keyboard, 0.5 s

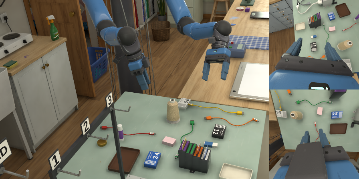R -16 652 1187, 25 97 -5, -22 0 -98, 35. L 276 659 1214, -28 71 -65, -72 29 63, 79. Base. Camera 916, -5 49 87, 100 9 0

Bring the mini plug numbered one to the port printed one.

R> d1 s1 L> d30 r12 s28 i7 q15 j14
